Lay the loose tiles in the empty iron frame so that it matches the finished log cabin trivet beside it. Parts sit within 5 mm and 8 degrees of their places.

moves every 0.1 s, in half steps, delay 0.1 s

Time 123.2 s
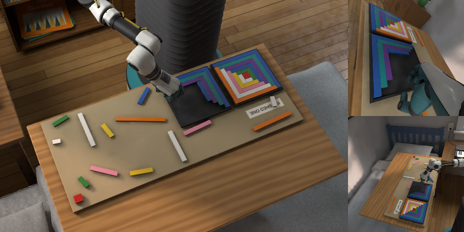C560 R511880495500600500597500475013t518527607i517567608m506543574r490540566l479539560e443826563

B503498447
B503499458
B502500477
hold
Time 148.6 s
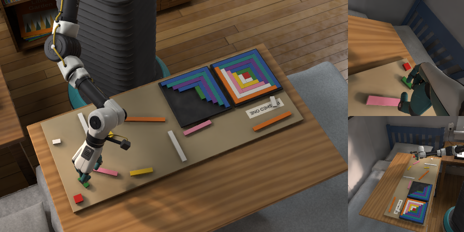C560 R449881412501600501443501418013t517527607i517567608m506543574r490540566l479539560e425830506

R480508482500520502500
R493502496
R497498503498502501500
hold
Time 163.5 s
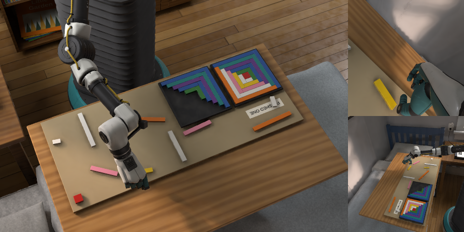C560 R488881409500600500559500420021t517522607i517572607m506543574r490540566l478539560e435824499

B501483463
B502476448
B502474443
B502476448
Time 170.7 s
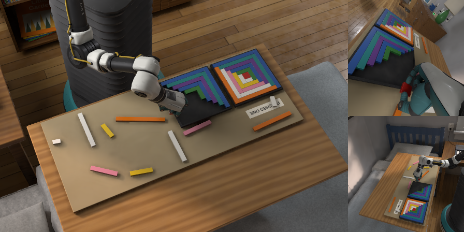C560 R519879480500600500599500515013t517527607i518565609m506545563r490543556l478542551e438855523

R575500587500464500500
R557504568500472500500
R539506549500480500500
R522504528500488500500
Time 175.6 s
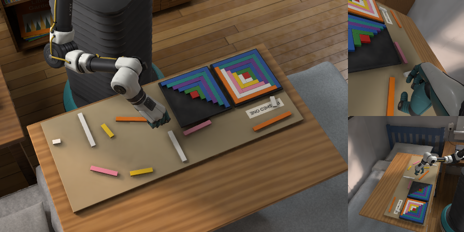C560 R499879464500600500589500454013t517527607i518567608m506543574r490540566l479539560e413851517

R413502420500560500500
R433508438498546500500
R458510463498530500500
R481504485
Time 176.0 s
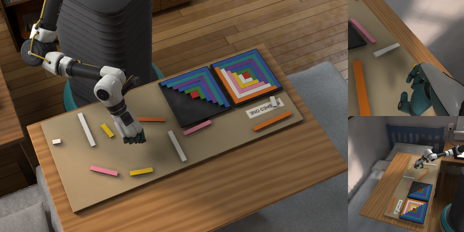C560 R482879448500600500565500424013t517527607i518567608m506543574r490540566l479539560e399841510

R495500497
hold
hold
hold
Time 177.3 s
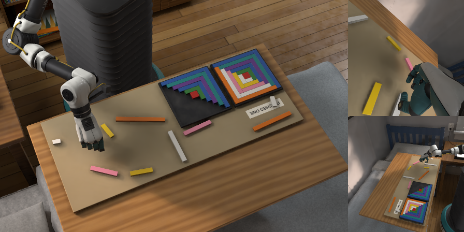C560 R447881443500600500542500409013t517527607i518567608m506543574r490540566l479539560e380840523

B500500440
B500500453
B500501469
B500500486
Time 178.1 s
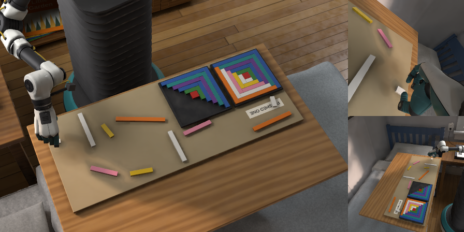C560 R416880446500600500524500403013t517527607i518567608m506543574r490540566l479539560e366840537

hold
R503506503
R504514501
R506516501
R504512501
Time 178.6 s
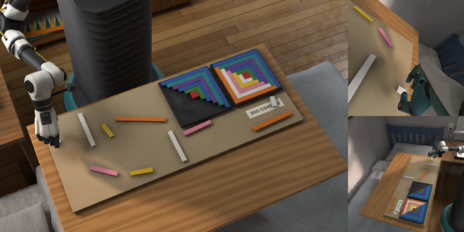C560 R416882446500600500524500403013t517527607i518567608m506543574r490540566l479539560e367842538

hold
hold
hold
R502508500
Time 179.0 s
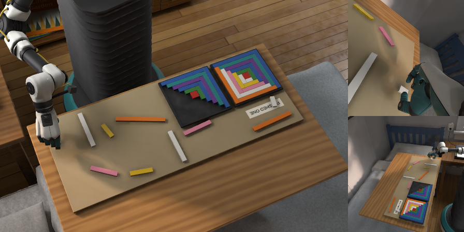C560 R416884446500600500524500403013t517527607i518567608m506543574r490540566l479539560e368843539

R502518500501498502500
R502522500
R500516500
hold
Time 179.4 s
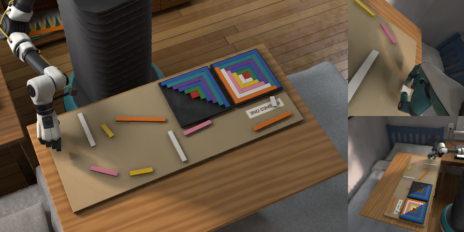C560 R416887446499600501525501403013t517527607i518567608m506543574r490540566l479539560e370845539

R501502502
R501498502
Rt500505500i500495500
hold
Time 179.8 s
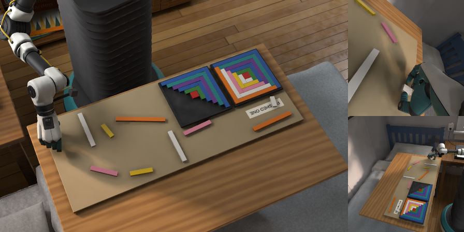C560 R416888446499600500525501403013t517528607i518567608m506543574r490540566l479539560e371846540

Ri500494500
Ri501494500
Ri501494500
Rt500498499i500499499
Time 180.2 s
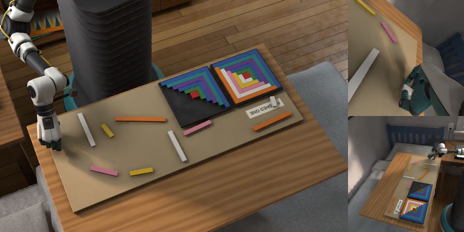C560 R416888446499600500525501403005t517532607i518560609m506543574r490540566l479539560e371846540

Rt501501498i501498498m500500499r500500499l500500499
Rt501503498i501497498m500500497r500500497l500500498
Rt501504499l501500497
Rt500504498i500495498m500500497r500500497
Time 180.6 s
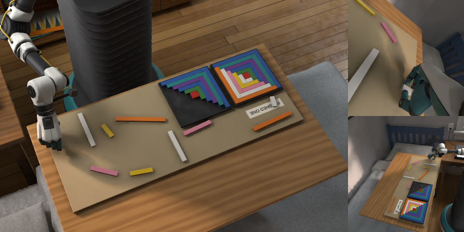C560 R416888446499600500525501403004t518532606i519559608m506543572r490540564l478539558e371846540

Rt500504498m500500497r500500497l501501497
Rt501505498i501494497m500500497r500500497
Ri501493496m500500497r500500497l500500498
Rm500500497r500501497l500500498
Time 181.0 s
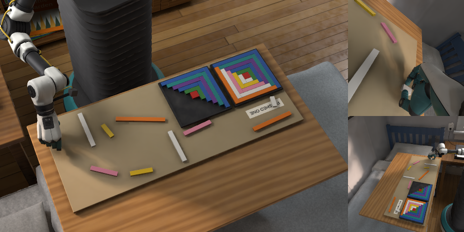C560 R416888446499600500525501403004t518532607i518559608m506544568r490540561l479540555e371846540

R501488502
R505478503t500505497m500500497r500501498l500501498
R514464510498502500500
R528458519
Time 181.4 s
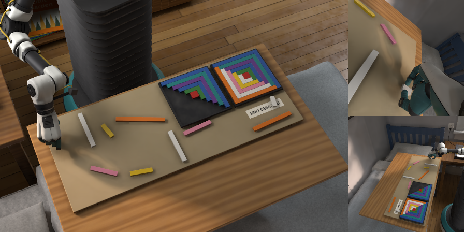C560 R417886446499600501524501403004t518532607i518559608m506544565r490541558l479540552e370845539

R548460537500504500500i501493497m500501498r500501499l500501499
R571470553500504500500
R594476569500506500500
R608480577500508500500r499501499
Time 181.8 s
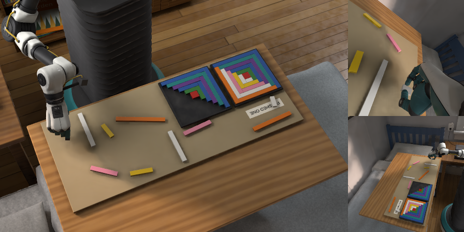C560 R427880454500600500522500402005t518532607i518559608m506545563r490542557l478541551e375849541

R615486583500510500500
R613492582502508500500
R594496569502506500500
R568498550500504500500
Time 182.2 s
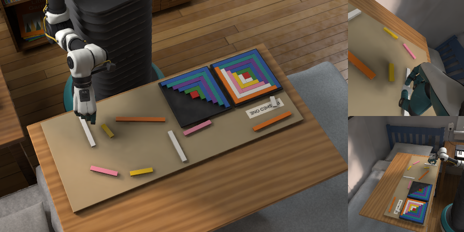C560 R448878469500600500516500401005t518532607i518559608m506545563r490542556l478542551e407863555

R536500530
R515498512500502500500
hold
hold
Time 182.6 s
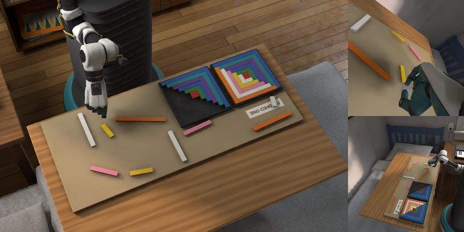C560 R455878474500600500514500401005t518532607i518559608m506545563r490542556l478542551e422864563

hold
B501502502
B506511510
B513523522
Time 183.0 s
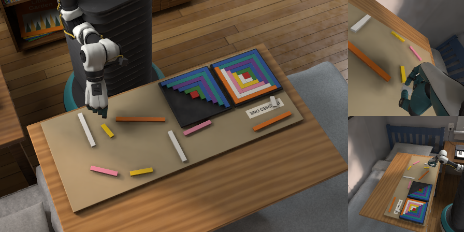C560 R455878474500600500515500401005t518532607i518559608m506545563r490542556l478542551e423864563

B520536534
B524546544
B528554551
B529556554
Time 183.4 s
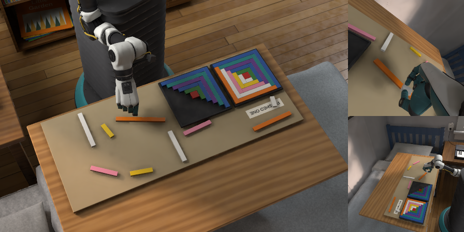C560 R487878478500600500525500403005t518532607i518559608m506545563r490542556l478542551e442864563

B529556553
B526550548
B522542541
B517532532
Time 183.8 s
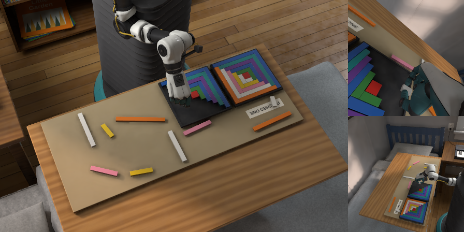C560 R529878488499600500538500408005t518532607i518559608m506545563r490542556l478542551e472864566

B510520519
hold
hold
hold
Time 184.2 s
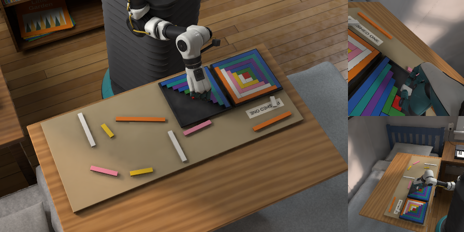C560 R542878494499600500543500410005t518532607i518559608m506545563r490542556l478542551e484864569

hold
hold
hold
hold
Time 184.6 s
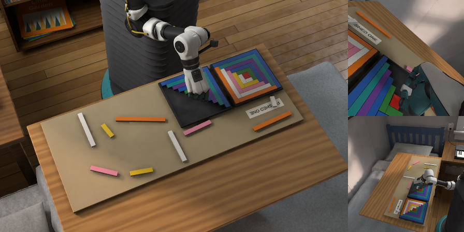C560 R541878493500600500543500410005t518532607i518559608m506545563r490542556l478542551e484864569

hold
hold
R499506504
R500514506
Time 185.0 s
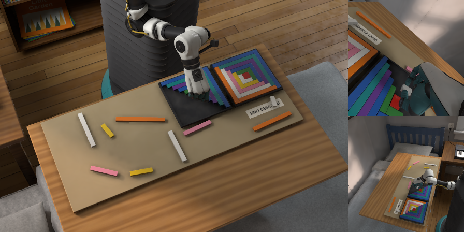C560 R541878493500600500543500410005t518532607i518559608m506545563r490542556l478542551e484864569

R500518508
R500512506
R501506504
hold
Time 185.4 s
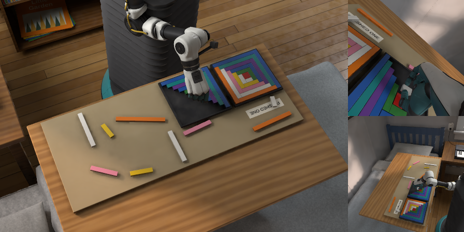C560 R541881494500600500543500410005t518532607i518559608m506545563r490542556l478542551e483865571

hold
hold
R500504502500498500500
R500512502500494500500
R500516502
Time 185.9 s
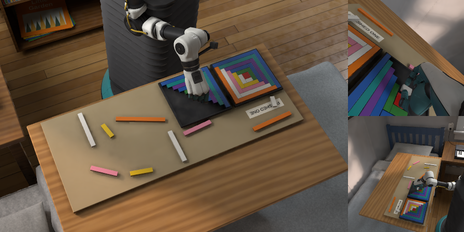C560 R541882494500600500543500410005t518532607i518559608m506545563r490542556l478542551e483865571

R501514502
R501510504
R501506504
R501500504
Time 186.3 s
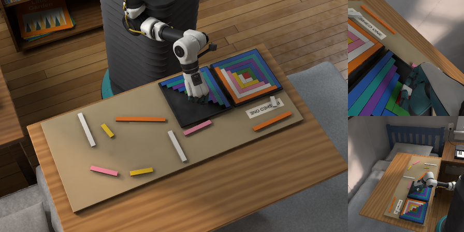C560 R541885494500600500545500411005t518532607i518559608m506545563r490542556l478542551e481865571

R501498504t499504497i501495497r500501500
Rt500501499i501498499r500501500
Rt500499500i500501500r500499500
Rt500496500i499503500r500499500
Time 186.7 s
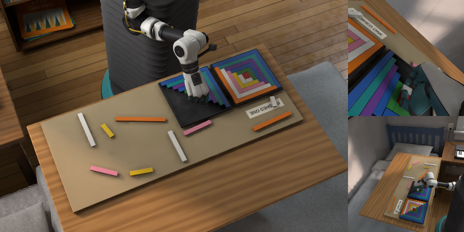C560 R541885494500600500545500411005t518532607i518559609m506545563r490543556l478542551e481865572

Rt500494500i499506500
Rt500496500i499507500m500499505r500500503l500499501
Rm500498507r500499504l501498505
Rm500499508r500499507l500499504
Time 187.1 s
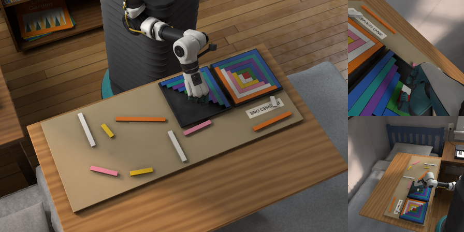C560 R541885494500600500545500411013t518527607i517566608m506544566r490542558l478541552e481865572

Rm500500506
Ri500500499m500501504r500499504l500500502
Rr500500502l500500503
Rm500500501r500500502l500500502
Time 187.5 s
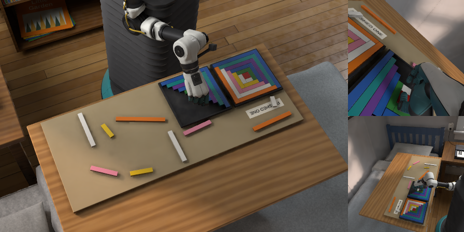C560 R541885494500600500545500411013t518527607i517567608m506543573r490540564l478540556e481865572

Rm500500501l501500502
hold
R501494502
R503484503500498500500l500499501
R514474503500490500500
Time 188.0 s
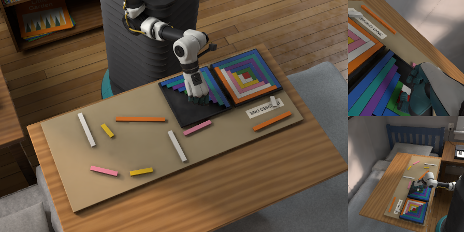C560 R541885494500600500545500411014t518527607i517567608m506543574r490540566l479540559e481865572

R528468503500480500500
R548470504500464500500
R569474503500450500500
R585484505500440500500
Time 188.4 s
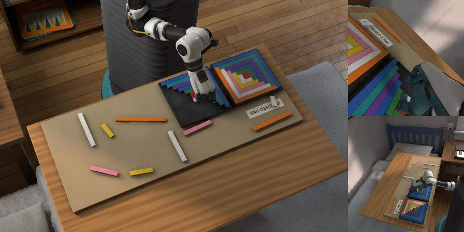C560 R548880495500600500559500419014t518527607i517567608m506543574r490540566l478539560e485864570

R594492505500438500500
R599496507500438500500
R604496506500438498500
R610496507500438498500
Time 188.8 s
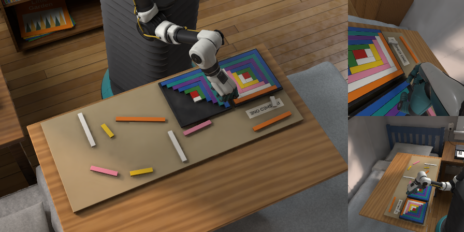C560 R566879495499600500586501450014t518527607i517567608m506543574r490540566l478539560e496861562

R618496507500436498500
R622502506500440498500
R626510507499444498500
R620516508499452498500
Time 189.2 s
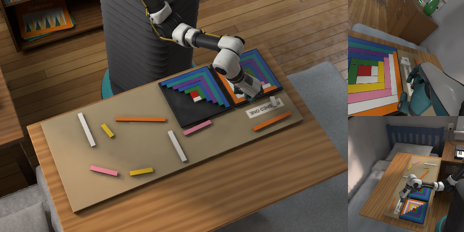C560 R588879496499600501599501489013t518527607i517567608m506543574r490540566l478539560e511852553

R608516507499460498500
R589514506500470500500
R566512506500480500500
R544508505499488498500
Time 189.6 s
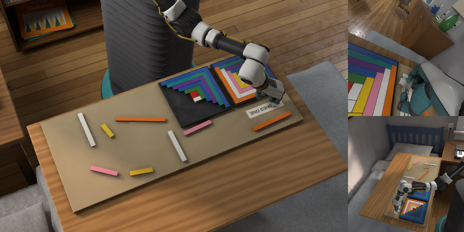C560 R608883497499600500599501514013t518527607i517567608m506543574r490540566l478539560e526838545

R522504503499494498500
hold
hold
hold
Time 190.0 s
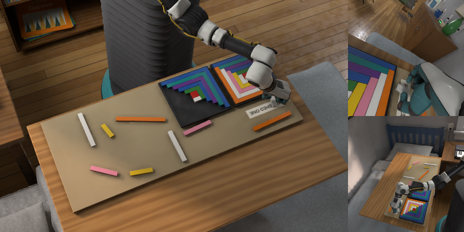C560 R613884497500600500598500518013t518527607i517567608m506543574r490540566l478539560e531831543

R500508502
R501516502500502500500
R501518502
R501512502
R500506502
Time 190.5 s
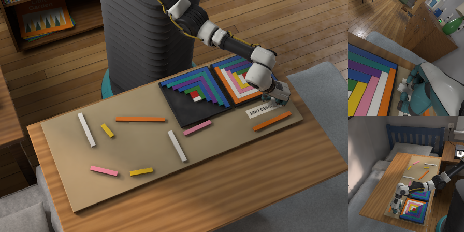C560 R613887497500600500598500517013t518527607i517567608m506543574r490540566l478539560e531831543

hold
hold
hold
Rt500505499i501495500
hold
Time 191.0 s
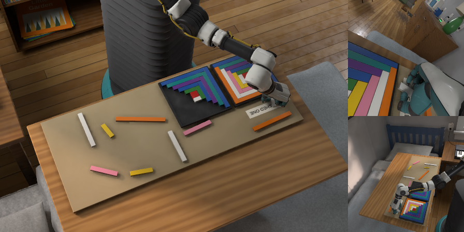C560 R613888497500600500598500517013t518527607i517567608m506543574r490540566l478539560e531831542

Rt500504500i501495500
Ri500495500
Rt500501500i500495500
Rt500502500i500495500
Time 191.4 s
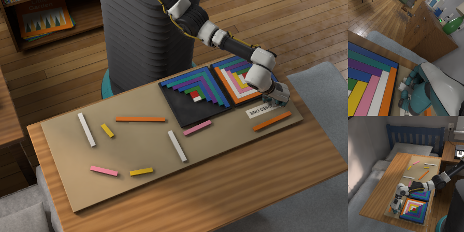C560 R613888497500600500598500517005t518532607i518560608m506543574r490540566l478539560e531831542

Rt500499500i500499500
Rt500502498i500498498m500500499r500500499l501500499
Rt500504497i501496497m500500497r500500497l501500497
Rt500506497i501495497
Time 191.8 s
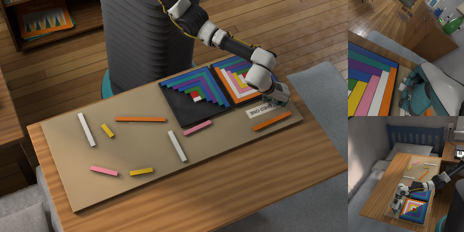C560 R613888497500600500598500517005t518532606i518559608m506543573r490540565l479539559e531831542

Rm500500497r500500497l501500497
Ri501493497m500500497r500500497
Rt500506497m500500497l501501498
Rm500500497r500500497l500500498
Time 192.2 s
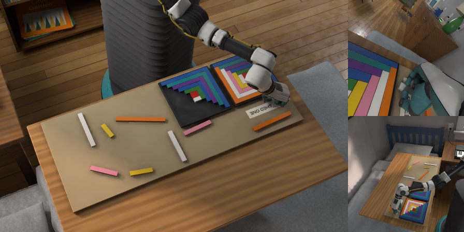C560 R613888497500600500598500517004t518532606i518559608m507544569r490540561l479539555e531831542

hold
Rm500500497r500501497l500500498
R499488504
R495476503m500500497r500501498l500501498
R485462502500498500500
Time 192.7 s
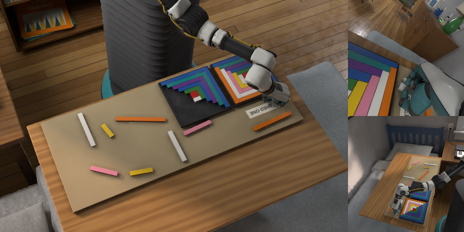C560 R613888497500600500598500517004t518532607i518559608m507544565r490541558l479539553e531831542

R468456502500496500500
R442462502500494500500m500501499r499501499l500501499
R416472499500492500500
R387486498500490502500
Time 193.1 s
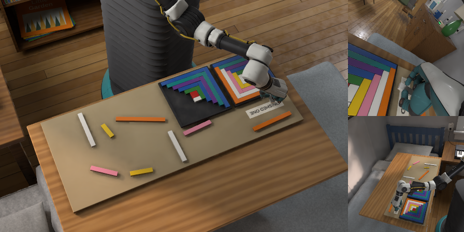C560 R608881497501600500598500519004t518532607i518559608m507544563r490541557l478541551e527836544

R369492498500488502500r500502499l500501500
R358498499501486502500
R356498499502486500500
R356498497502486500500
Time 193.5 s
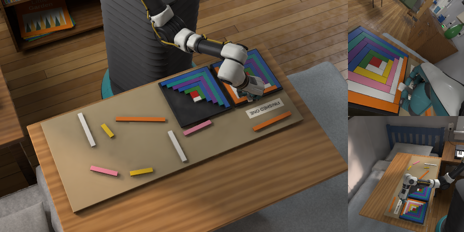C560 R584879496500600499597500526005t518532607i518559608m507545563r490543556l478542551e510849544

R356498497502486500500
R356498497501484502500
R360500498502486500500
R372502499502488500500
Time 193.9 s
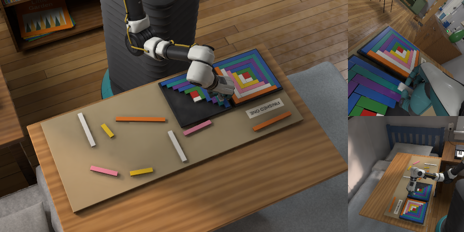C560 R557879495500600499594500535005t518532607i518559608m507545563r490543556l478542551e482856538

R391504499502490500500
R423506501502492500500
R450506502502494500500
R477502502
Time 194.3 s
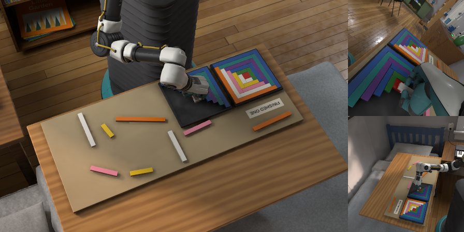C560 R536880495500600500591500542005t518532607i518559608m507545563r490543556l478542551e454849530

hold
hold
hold
hold
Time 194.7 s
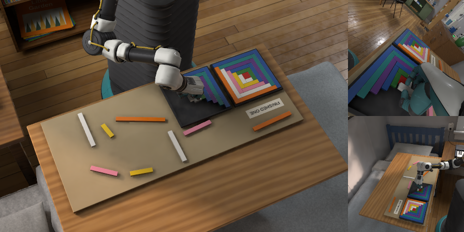C560 R533881495500600500590500543005t518532607i518559608m507545563r490543556l478542551e450847529

R502506500
R502514499
R504518501
R502514500
R501510502
